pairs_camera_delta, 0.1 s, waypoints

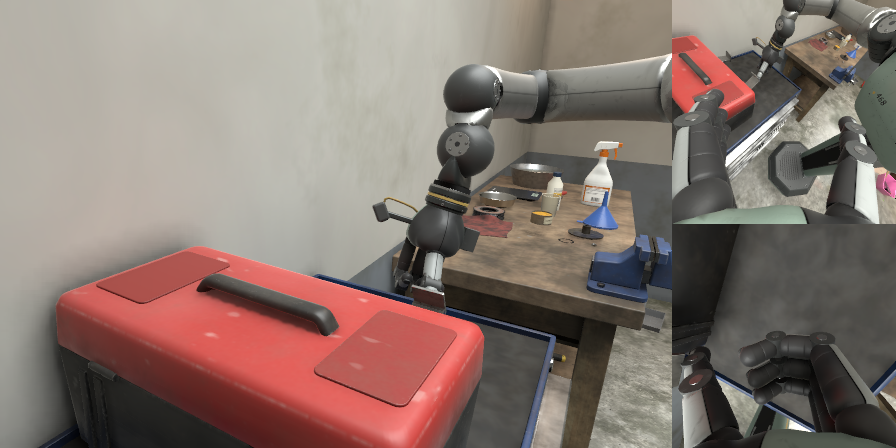R 107 117 688, -30 95 12, -1 -13 99, 54, tips 0 -94 134, 23 -22 98, 0 -22 98, -23 -22 98. L 241 -45 211, -6 18 98, 98 -19 10, 126, tips 0 76 145, 23 -74 147, 0 -74 147, -23 -74 147. Camera 403, 4 -95 -30

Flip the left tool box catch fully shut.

R: position x=-7 y=-15 z=-5 rotation rx=-0.1 ry=+0.3 rz=-0.4 grip=+1 thumb thumb_x=+0 thumb_y=-1 thumb_z=-1 index index_x=+0 index_y=+0 index_z=+0 middle middle_x=+0 middle_y=+0 middle_z=+0 ring ring_x=+0 ring_y=+0 ring_z=+0 | L: position x=+0 y=+0 z=+0 rotation rx=+0.0 ry=+0.0 rz=+0.1
